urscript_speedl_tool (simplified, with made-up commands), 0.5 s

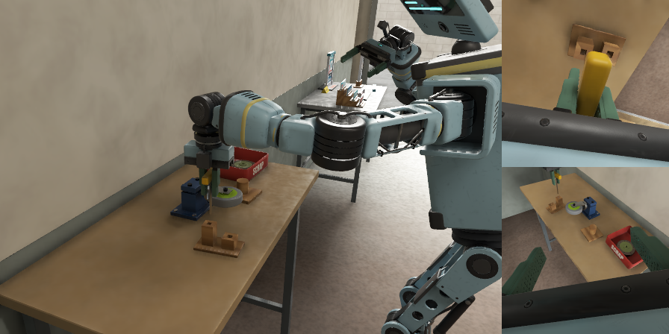R 359 176 1348, -79 41 -46, -59 -28 76, 110. L -90 429 888, 0 100 1, 97 0 -25, 17. Base. Camera 593, 1 38 93, 100 -3 0

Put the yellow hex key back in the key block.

right: speedl(in_tool([0.000, 0.000, 0.000, 0.00, 0.00, 0.00]), a=5)
right: rq_move(0)
left: speedl(in_tool([-0.009, 0.001, 0.032, 0.00, 0.00, 0.01]), a=5)
left: rq_move(255)
set_base([0.000, 0.000, 0.000])
